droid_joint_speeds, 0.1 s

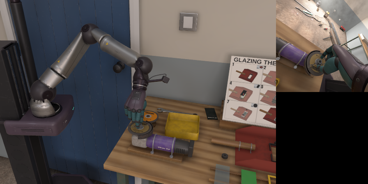R joints -41 51 -74 90 13 65 79, 519 -154 123, 2 0 -100, -27 -96 0, 16, tips 15 25 125, 15 69 126, 6 43 74, -10 40 66, -21 39 59. Torso joints 616. Base. Camera 577 -1032 735, -6 88 -47, 100 6 -2

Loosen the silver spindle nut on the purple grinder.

[0.70, 0.41, 0.01, -0.88, 0.49, 1.51, 1.45, 0.88, 0.004, 0.030, -0.005, 0.006, -0.027, -0.005, 0.000, 0.000, 0.000, 0.000, 0.000, 0.000, 0.000, 0.000, 0.000, 0.000, 0.000, 0.000, 0.00]
